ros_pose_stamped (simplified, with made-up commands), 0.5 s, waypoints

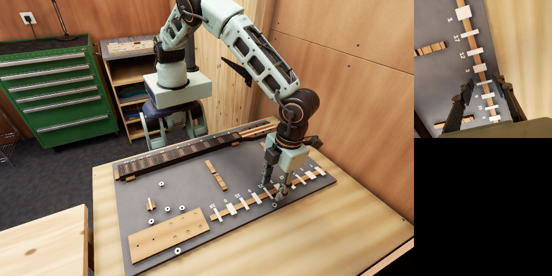R 629 93 49, 0 0 -100, 100 -6 0, 54. Base. Camera 879 -261 561, -69 35 -64, 46 89 -1
pose: {position: {x: 0.6292, y: 0.0929, z: 0.0492}, orientation: {x: 0.727, y: 0.686, z: 0.001, w: 0.001}}
gripper: {position: 0.0538}
base: {forward: 0.0000, left: 0.0000, turn_left: 0.000}

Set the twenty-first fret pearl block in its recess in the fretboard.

pose: {position: {x: 0.6293, y: 0.0928, z: 0.0397}, orientation: {x: 0.727, y: 0.686, z: 0.001, w: 0.001}}
base: {forward: 0.0001, left: -0.0001, turn_left: 0.000}
